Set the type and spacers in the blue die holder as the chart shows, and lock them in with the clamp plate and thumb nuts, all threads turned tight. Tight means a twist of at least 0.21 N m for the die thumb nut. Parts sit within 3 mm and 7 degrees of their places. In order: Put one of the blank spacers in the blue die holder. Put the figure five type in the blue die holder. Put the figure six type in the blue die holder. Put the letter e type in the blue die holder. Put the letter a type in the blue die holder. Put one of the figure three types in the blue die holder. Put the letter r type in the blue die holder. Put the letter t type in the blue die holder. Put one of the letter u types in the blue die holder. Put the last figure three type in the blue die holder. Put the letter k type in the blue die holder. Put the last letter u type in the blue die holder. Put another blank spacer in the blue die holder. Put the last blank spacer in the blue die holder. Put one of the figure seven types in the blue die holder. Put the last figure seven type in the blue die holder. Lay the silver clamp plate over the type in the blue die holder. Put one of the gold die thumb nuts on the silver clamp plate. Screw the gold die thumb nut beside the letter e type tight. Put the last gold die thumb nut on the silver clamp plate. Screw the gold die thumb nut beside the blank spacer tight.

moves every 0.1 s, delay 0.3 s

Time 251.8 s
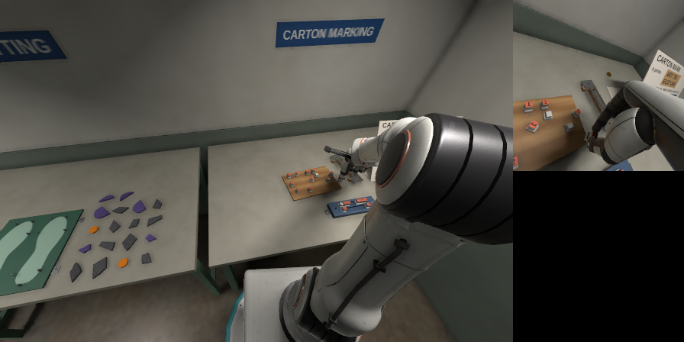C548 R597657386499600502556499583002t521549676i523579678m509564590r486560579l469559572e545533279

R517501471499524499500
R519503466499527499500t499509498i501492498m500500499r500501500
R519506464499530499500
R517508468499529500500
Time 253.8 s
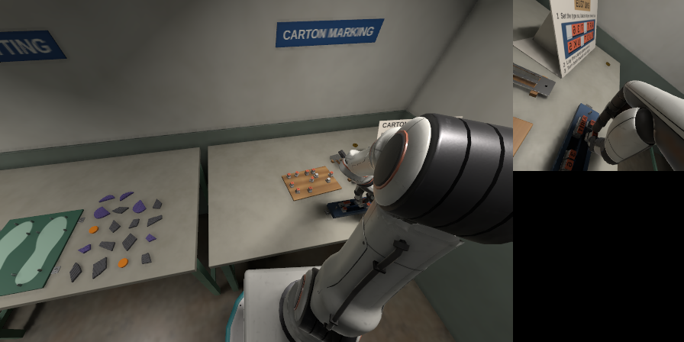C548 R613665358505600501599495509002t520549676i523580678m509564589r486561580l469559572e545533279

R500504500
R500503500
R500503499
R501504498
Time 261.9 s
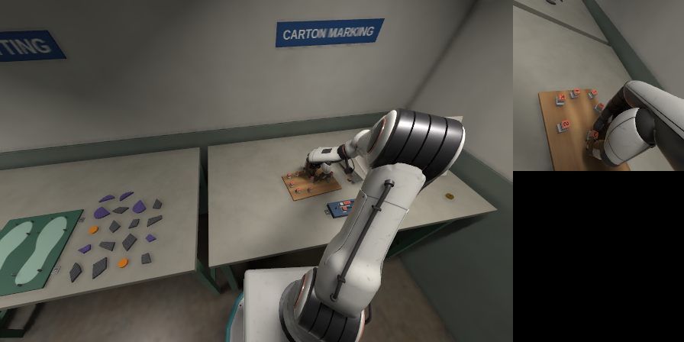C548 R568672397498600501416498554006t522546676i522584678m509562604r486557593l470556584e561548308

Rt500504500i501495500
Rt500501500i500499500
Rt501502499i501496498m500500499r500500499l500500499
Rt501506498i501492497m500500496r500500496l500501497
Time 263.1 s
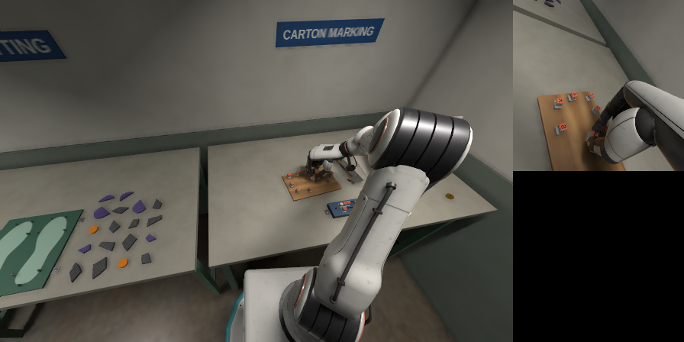C548 R569666396499600501417498556000t521549676i523579677m509562598r486557587l470557579e560545304

R542495456499525500500m500500496r499501497l500501497
R541499456499525500500
R540503457499524500500m500501497r499502498l500501498
R537507461499523499500
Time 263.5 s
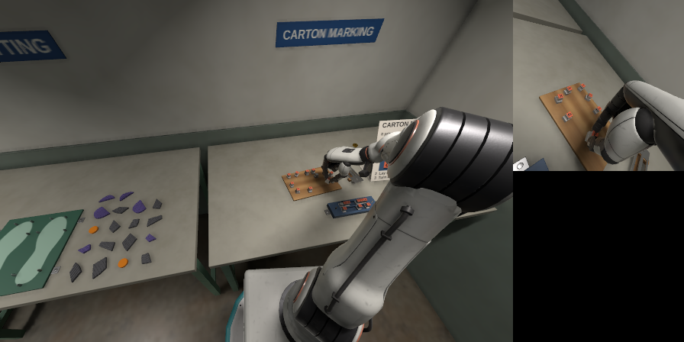C548 R583657382499600503440497580000t521550676i523579677m509562593r486558583l470558575e556537288

R532510467499521499500
R521512477499515499500i501492498m500501499r500502499
R511512488498509498500
R504508495498504498500
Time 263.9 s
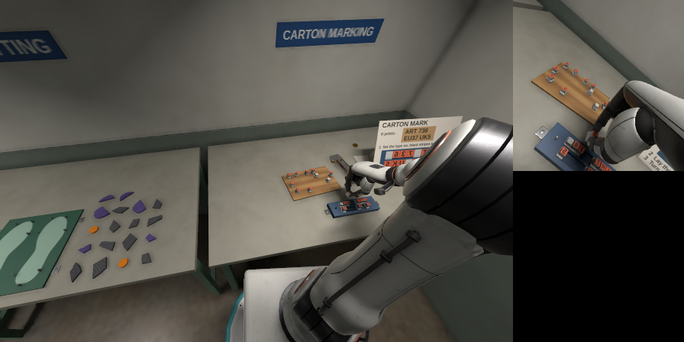C547 R601658364498600503473496596000t521550676i523579677m509563590r486559580l469559573e553534276

R501502499
hold
hold
hold
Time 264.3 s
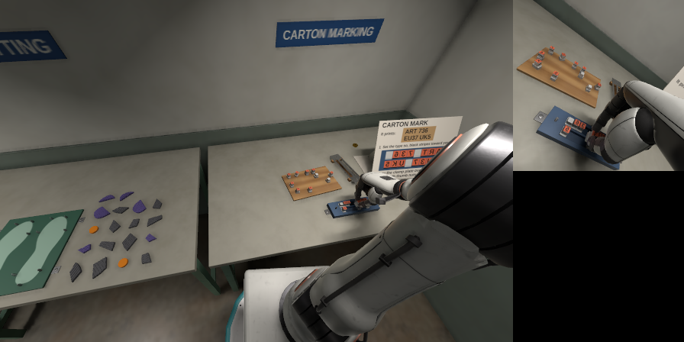C548 R608663357499600503490497599000t521550676i523579678m509564589r486561580l469559573e553534275

hold
R500501499
R499503499501500500500
R499505499
R499505499501500499500
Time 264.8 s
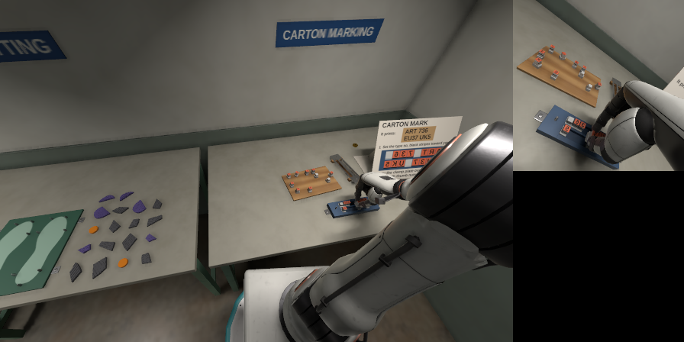C548 R608663357500600502489498599000t521550676i523579678m509564589r486561580l469559573e553534275

R500505500501500499500
R500505500
R500505500
R499505500
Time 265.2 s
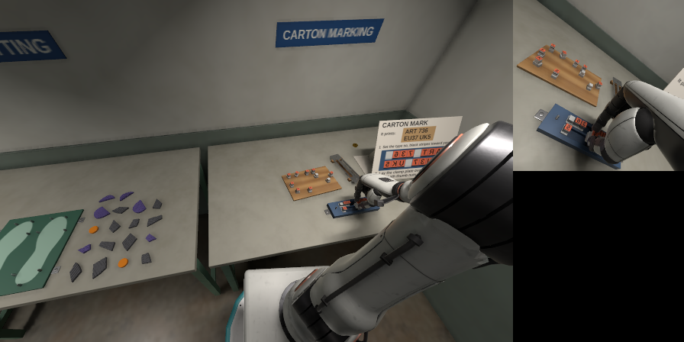C548 R608665357500600503489497599000t521550676i523579678m509564589r486561580l469559573e554534275

R499505500
R500505499
R500503500
R500503501
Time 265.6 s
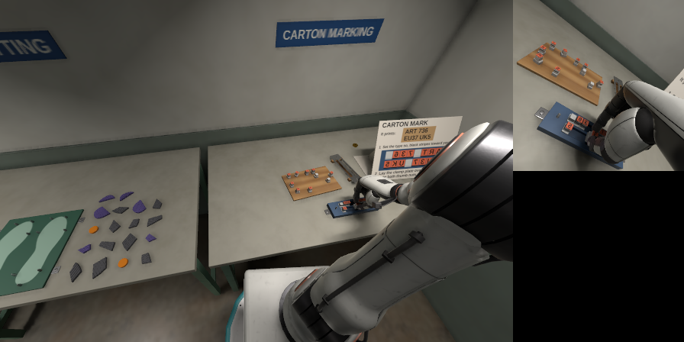C548 R608667357501600504489497599000t521550676i523579678m509564589r486561580l469559573e555534276

R500504502
R500504501
R500503499
R499502499
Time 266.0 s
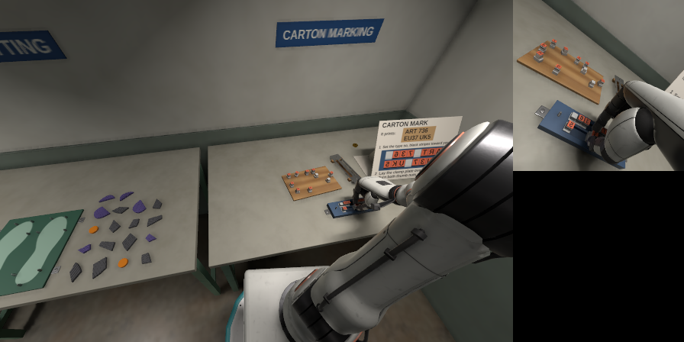C547 R608669357501600504489497599000t521550676i523579678m509564589r486561580l469559573e556535277

R499502499
R502501500
R504500501
R505499501
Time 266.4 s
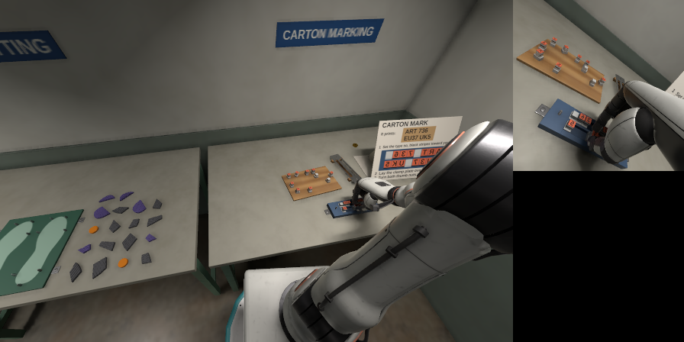C548 R608671357500600503489497599000t521550676i523579678m509564589r486561580l469559573e558535278

R504499500
R503500500
hold
hold
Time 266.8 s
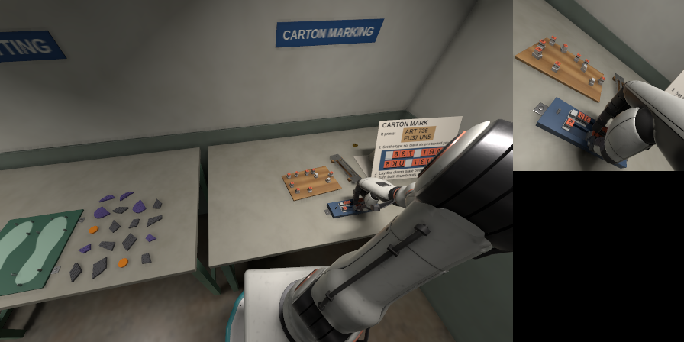C548 R609671358501600504489497599000t521550676i523579678m509564589r486561580l469559573e559536279

hold
R499500499
hold
R499500500t501507498i501493497
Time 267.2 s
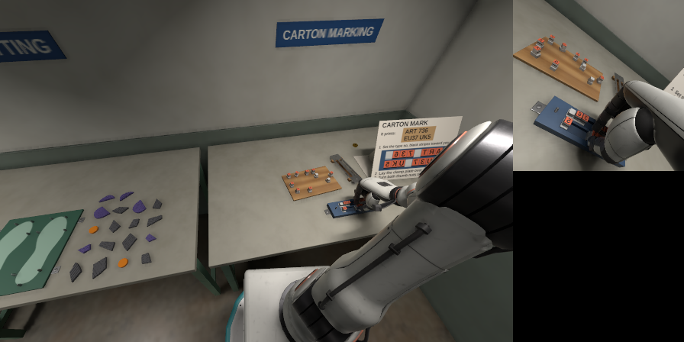C548 R610671358501600504489497599000t521550676i523579678m509564589r486561580l469559573e559536279

Rt500503499i500497499
Rt500499500i500501500
Rt500499500
Rt500498500i500502500
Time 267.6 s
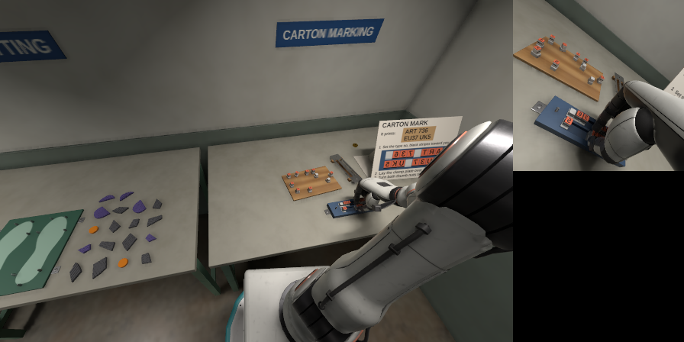C548 R610672358501600504489497599000t521550676i523579678m509564589r486561580l469559573e559536279

hold
Rt500499500i499502500
Rm500500501r500500501l500500501
Ri499504500m500501505r500500504l500500504
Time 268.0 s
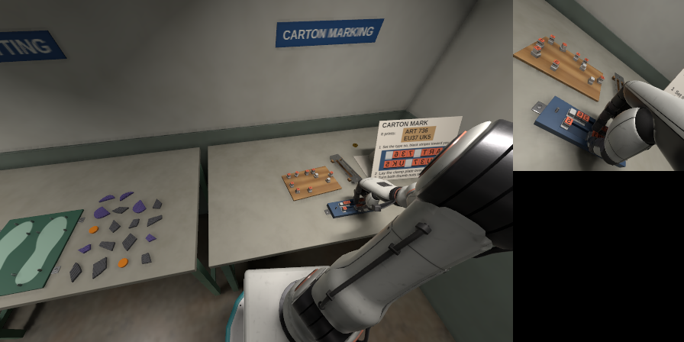C548 R610672358501600504489497599004t521548676i523581678m509564589r486561580l469559573e559536279

Rt500501500m500498509r500499506l500499505
Rm500495509r500498504l501497508
Rm499498508r500497508
Rm499500507l501499503
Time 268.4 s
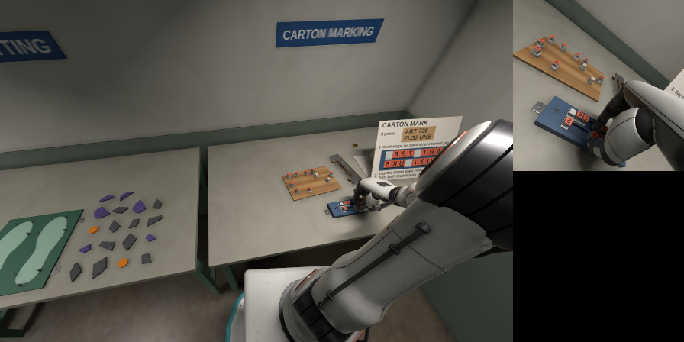C548 R610672358501600504489497599006t521547676i522583678m509564591r486561581l469559574e559536279

Rr500498505l501500502
Rr500500503l501500502
R500494499
R499486500500499500500t500497500i500503500l500499501
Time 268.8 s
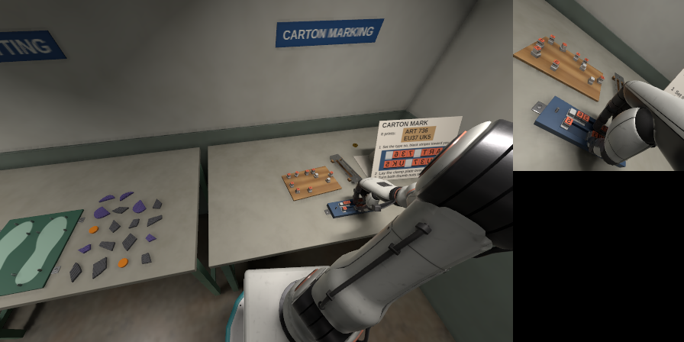C548 R610672358501600504489497599005t521548676i522586678m509561602r486558590l469556581e559536279

R490479503500491500500t500491500i500508500l500499501
R479476507500481500500t500486500i500513500m499500501
R469479510499474500500t500488500i500512500r500500501
R461484513499470501500
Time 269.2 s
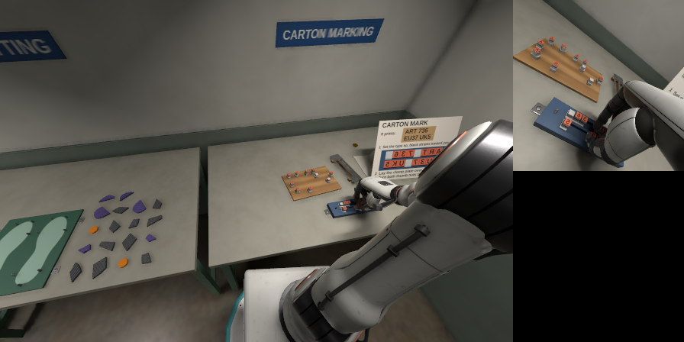C548 R610669358501600504489496599005t521548676i522586678m509562604r486558593l470556583e558535278

R456488515499469501500
R454491516499468501500
R454495516499469501500
R453498516499469502500
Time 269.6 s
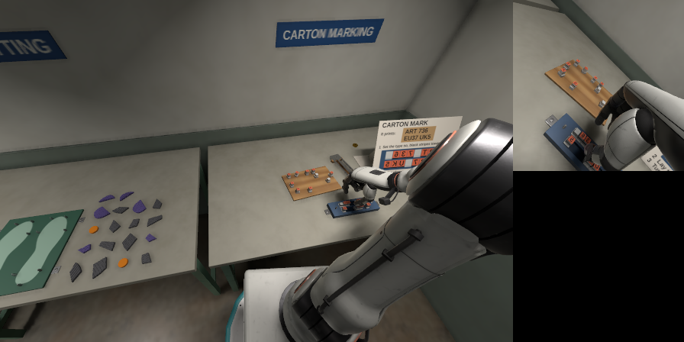C547 R598660362500600504455497589026t521534676i523599678m508562605r486557594l470555584e555535278

R454500516499469502500i499500500
R454501516499469502500
R455504516499469501500m501500500
R455507515500469501500i499500500
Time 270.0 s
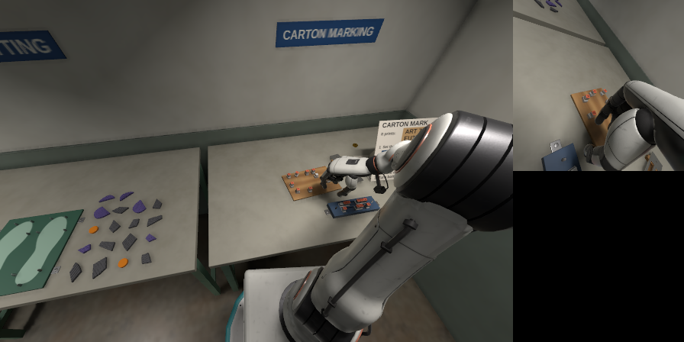C548 R577657368500600502419499558027t521533676i523600678m508562605r486557594l470555584e555536284

R459510513500471501500
R466512511500474501500
R477512508500481501500
R486511505500488501500
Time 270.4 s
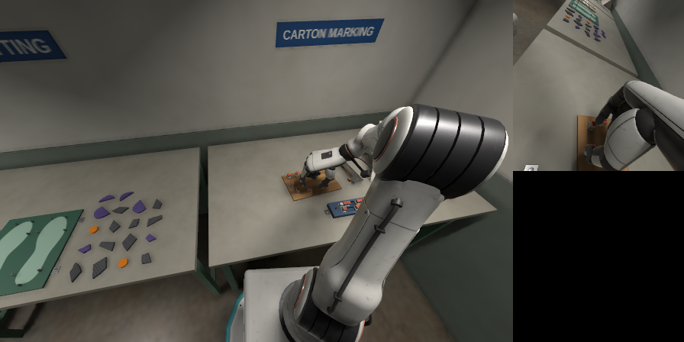C548 R558659375499600501401499515027t521533676i522600678m509562605r486557594l470555584e554540296

R494506502500494501500
hold
hold
hold
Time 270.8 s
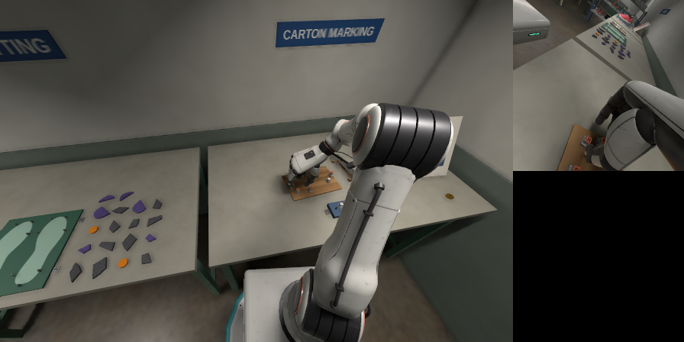C548 R547665379499600500401499483027t521533676i522600678m509562605r486557594l470555584e552545307

R502502499500510501500t501501500i500498500
R504504500500518500500t501507500i500492500
R504504500500513500500t500511500i500488500
R502504499i500493500
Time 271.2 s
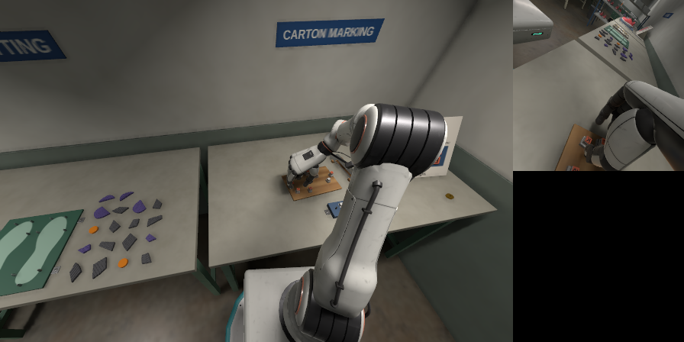C548 R546665379499600500402499483027t521533676i522600678m509562605r486557594l470555584e552545307

R500507499t500502500i500496499m500500499r500500499
R500507499i500498500m500500501r500499500
R500507499i500499500
R500507499t500503499i500496499m500500499r500500499
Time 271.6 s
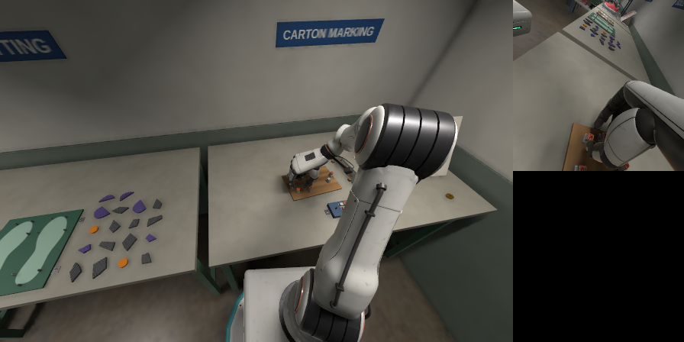C548 R548667379498600499400498500013t521542676i522591678m509562605r486557594l470555584e553544305

R500505500t500501500i500499500m500501500r499500500
R500503499t500503500i500497500
Rt500502501i500498501m500500501r500500501
Rt500503500i500496500
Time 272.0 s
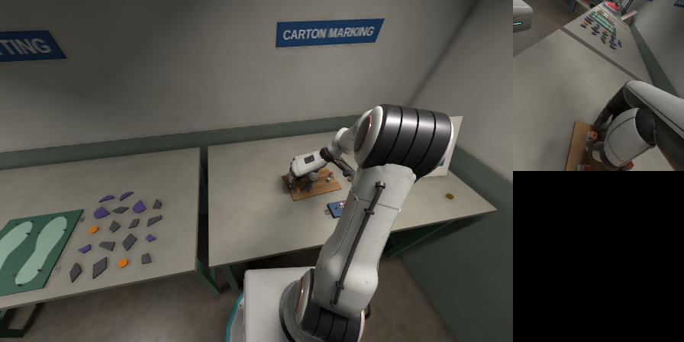C548 R548671379498600500400498500013t522541676i522589678m509561605r486557594l470555584e554545307

Rt499503500i500495500
Rt500504500i501495500
Ri501495500
Rt500504500i501495500
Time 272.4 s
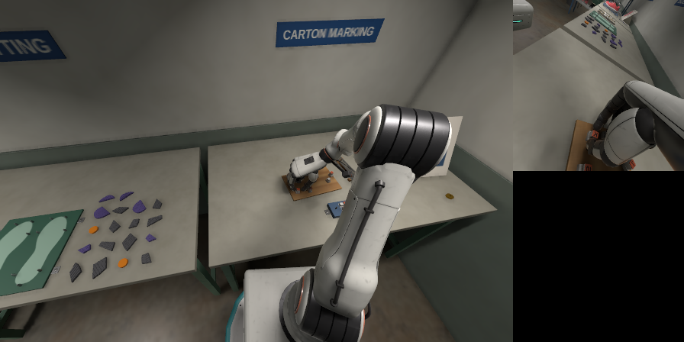C548 R548672379498600500400498500008t522545676i522586678m509562606r486557594l469555584e554545307

Rt500504500i500495500
Rt500501500i500498499
Rt501505498i501494497m500500497r500500498l501501499
Rt501508497i502491496m500499495r500500496l501501496
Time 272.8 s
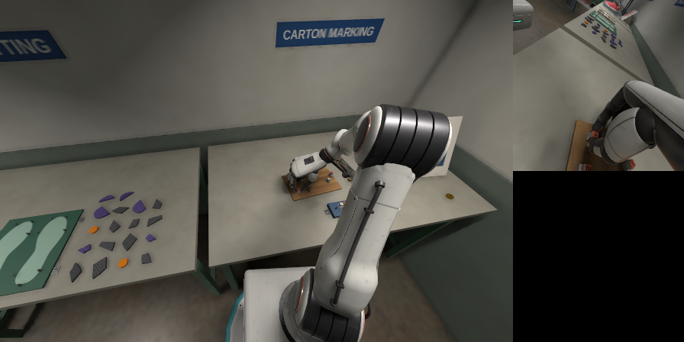C548 R548672379498600500400498500002t521548677i523580679m509562606r486557594l469555584e554545307

Rt501510497r500500496
R500498499m500500495r500500496l501501496
R500493499m500500495r500500496l501501497
R501486499500501500500r500500496l501501497
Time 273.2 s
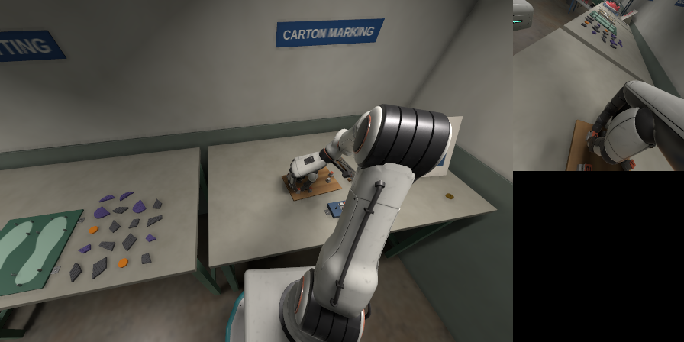C548 R548672379498600500400498500000t522549676i523579678m509562603r486557592l470556583e554545307

R505478498500505500500m500500496r500501496l500501497
R511473495500511500500m500500496r500501496l500501497
R523476489500519500500
R534483484500526500500m500500496r499501496l500501497
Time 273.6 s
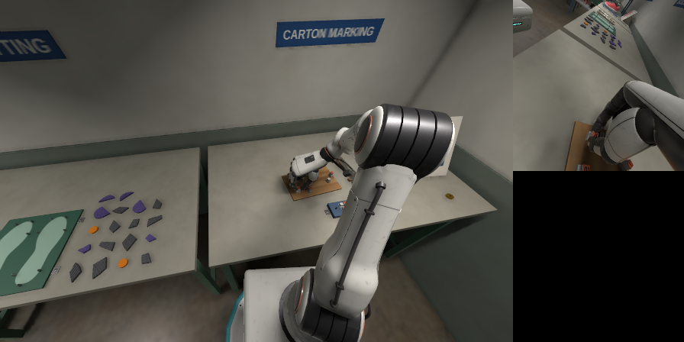C548 R548668379498600500400498501000t522549676i524579678m509561597r486557586l470557578e553543304

R541488482500529501500
R542491481500530500500m500501497r499501497l500501497
R542495481499529500500
R543497481499528499500m500502498r500502499
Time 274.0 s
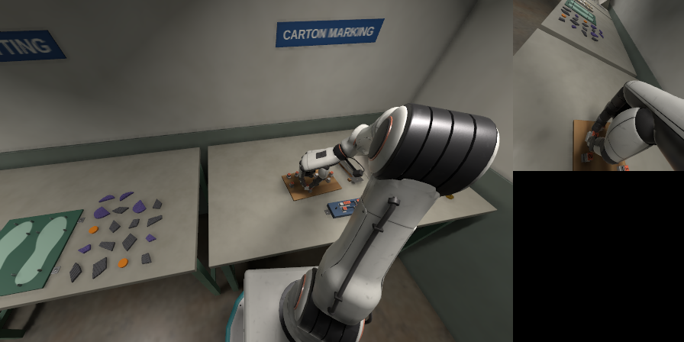C548 R558659375498600500404498528000t522549676i524579678m509562593r486558583l470558575e553539294

R544499481500529499500
R543500481500529499500
R543503481500529499500r499502499
R542505482500529498500
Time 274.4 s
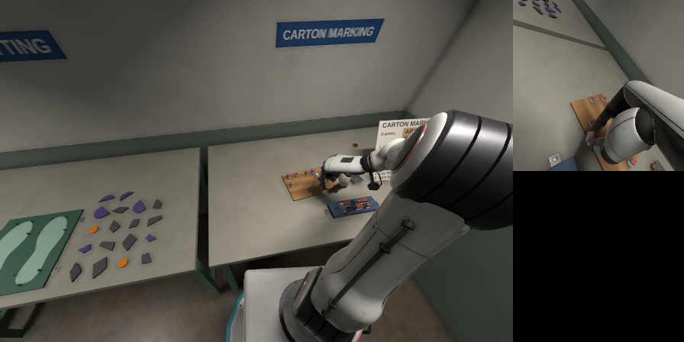C548 R577657368497600500426498567000t522549676i524579678m509563590r486559580l469559572e553535282

R537508484499527498500
R529509487499523498500
R521510492500518498500
R510509496500510498500
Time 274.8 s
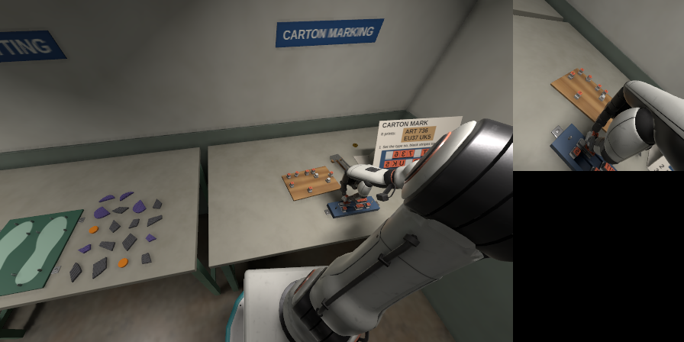C548 R596658360497600502463497593001t522549676i524579678m509564589r485561579l469559572e552534275

R504506498500505498500
hold
hold
hold
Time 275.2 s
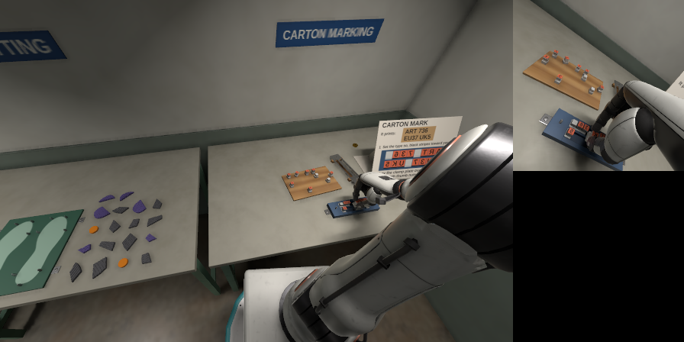C547 R605662356497600502489498599001t522549676i524579678m509564589r485561579l469559572e552533274

hold
R499501502499500499500
R499503503498500498500
R499504503498499498500
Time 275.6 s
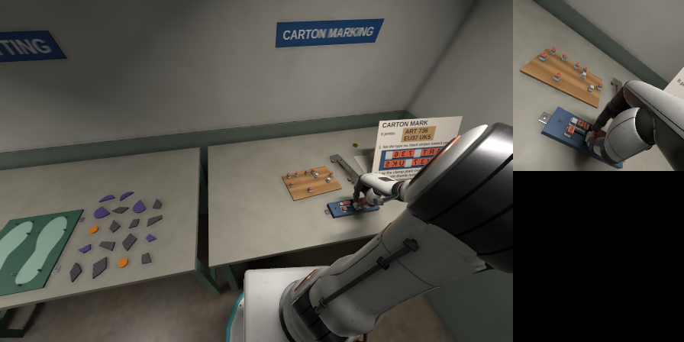C548 R606663356498600502490498600001t522549676i524579678m509564589r485561579l469559572e552533274

R499505503499499498500
R499505502500500498500
R499505500
R500505499500500500500
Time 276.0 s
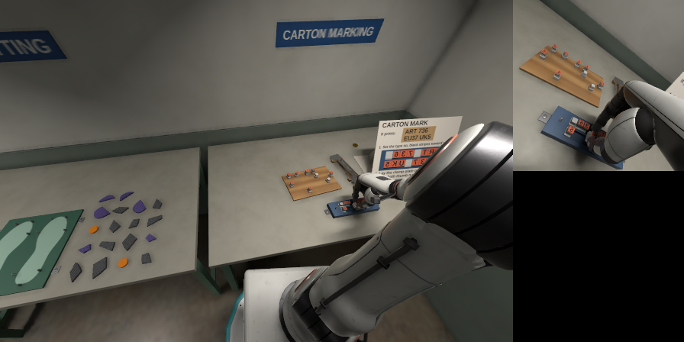C548 R606664357500600500490500599001t522549676i524579678m509564589r485561579l469559572e552533274

R500505500
R500504500
R501503500
R504501500
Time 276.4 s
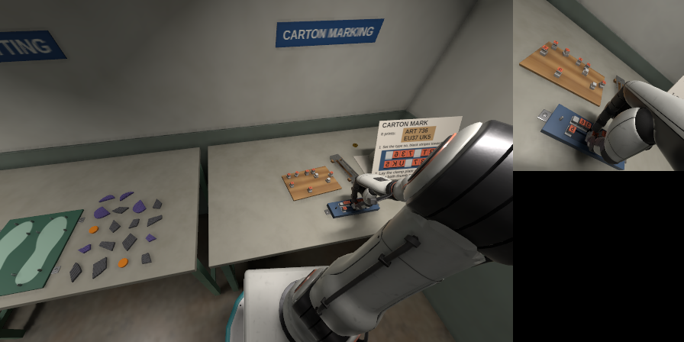C547 R606666357502600499490501599001t522549676i524579678m509564589r485561579l469559572e553534275

R505499501
R505499501
R505500501
R505500500
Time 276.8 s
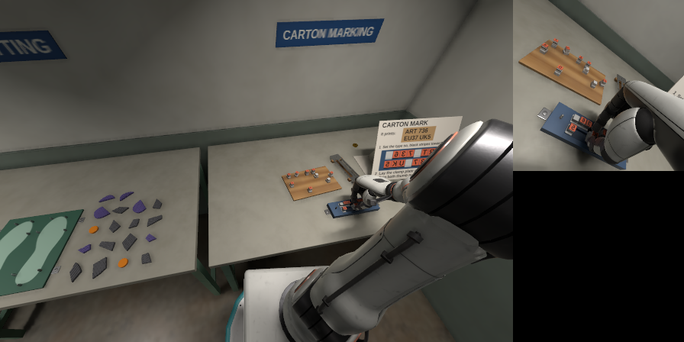C548 R606668357502600499490501599001t522549676i524579678m509564589r485561579l469559572e554534277

R505499500
R506499501
R506499501
R504500500
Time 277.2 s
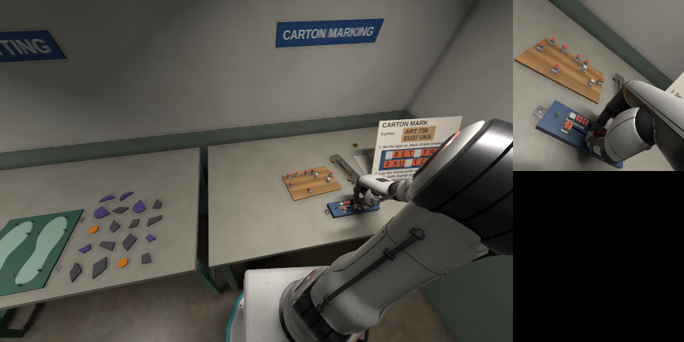C548 R609668358502600499490501599001t522549676i524579678m509564589r485561579l469559572e556535277

R502500500
R499499500
R497499499
R495499499
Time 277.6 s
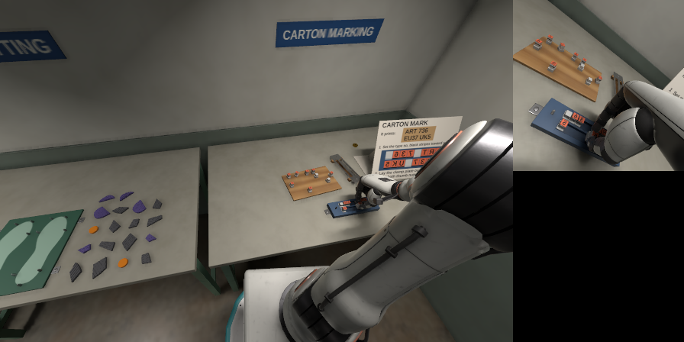C548 R611668358502600499490501599001t522549676i524579678m509564589r485561579l469559572e557535278

R494499499t502509498
R493499499
R494500498
R494500498
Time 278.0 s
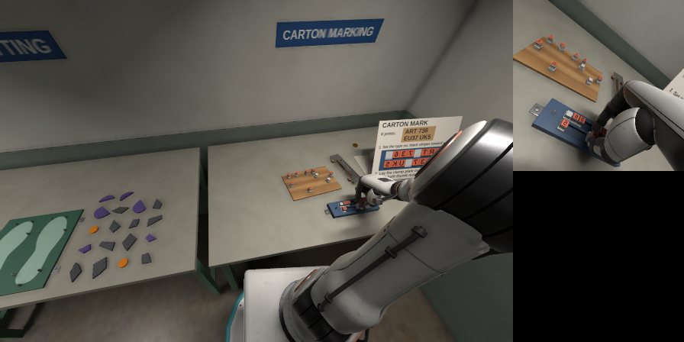C548 R610668358502600499490501599001t522549676i524579678m509564589r485561579l469559572e557535278

R494499499
R494499499
R496502499
R497504499
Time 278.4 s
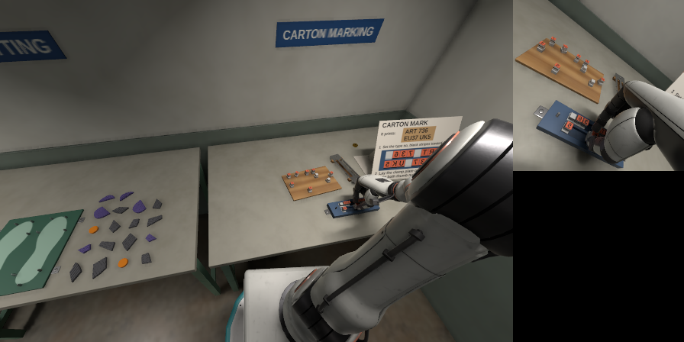C548 R607668358502600499490501599001t522549676i524579678m509564589r485561579l469559572e555534277

R499504500
R501504501
R501504501
R500504500
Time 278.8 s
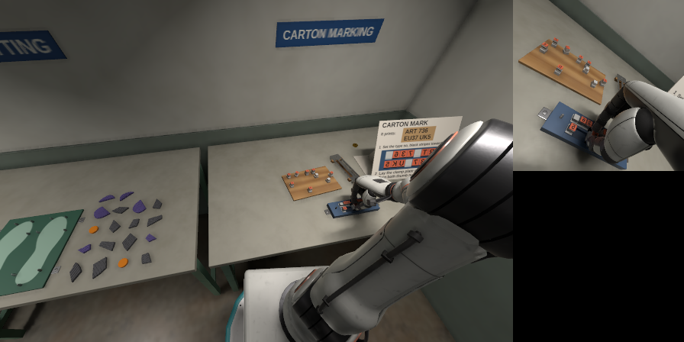C548 R606669357502600499490501599001t522549676i524579678m509564589r485561579l469559572e554534277

R499503499
R499502499
R499502500
hold
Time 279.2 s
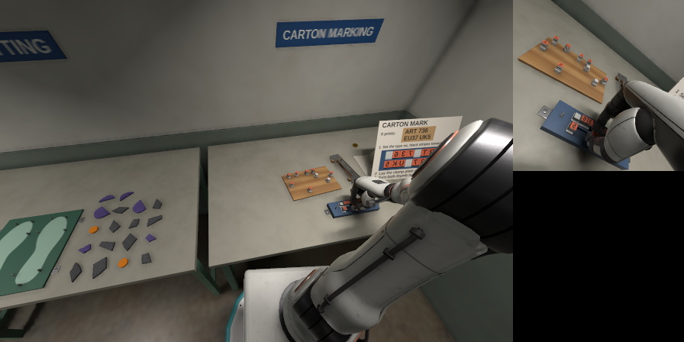C548 R606671358502600499490501599001t522549676i524579678m509564589r485561579l469559572e556535278

hold
Rt501507498i500494499
Rt500503499i500498499
R500500500t500499500i500500499l500500501
